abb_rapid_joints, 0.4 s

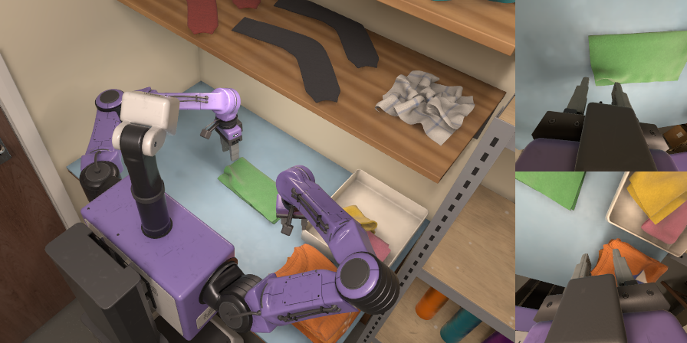R joints 157 45 42 134 -39 -79 53, 373 -166 162, 14 -1 -99, 57 -82 9, 42. L joints 91 52 94 105 -48 -110 71, 494 185 105, -1 -11 -99, -29 -95 11, 45. Torso joints 641. Base. Camera -241 -493 1189, 51 39 -76, 64 -77 4
T_ROB_R: MoveAbsJ [156.8,45.3,42.0,134.2,-38.8,-78.5,52.7], vmax, fine, tool0;
T_ROB_R: g_MoveTo 42.4;
T_ROB_L: MoveAbsJ [91.4,51.9,94.0,104.7,-48.2,-109.6,71.4], vmax, fine, tool0;
T_ROB_L: g_MoveTo 44.5;
Set_torso [641.2];
Set_base [0.0,0.0,0.0];

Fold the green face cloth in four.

T_ROB_R: MoveAbsJ [156.8,45.3,42.0,134.3,-38.9,-78.4,52.7], vmax, fine, tool0;
T_ROB_L: MoveAbsJ [88.1,50.8,97.0,104.9,-48.9,-113.6,54.4], vmax, fine, tool0;
T_ROB_L: g_MoveTo 47.5;
